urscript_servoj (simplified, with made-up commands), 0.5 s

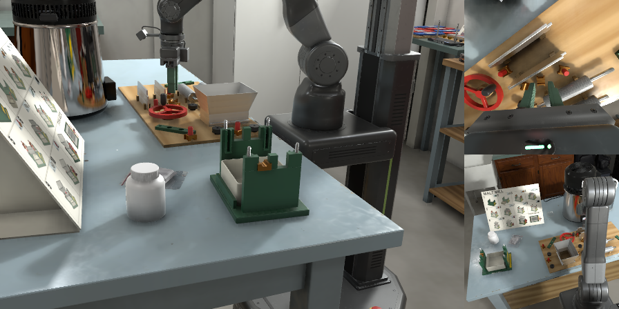R joints 17 29 101 0 50 10, 433 -182 884, 0 0 -100, -45 -90 0, 26. Torso joints 398. Base. Camera 823 1241 1256, -35 -86 -36, -93 37 3
servoj([0.2948, 0.5091, 1.7620, -0.0026, 0.8695, 0.1692])
rq_move(195)
set_torso([0.398])
set_base([0.000, 0.000, 0.0000])

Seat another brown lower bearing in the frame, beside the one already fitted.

servoj([0.2890, 0.5102, 1.7652, -0.0055, 0.8642, 0.1769])
set_base([0.000, 0.000, 0.0001])
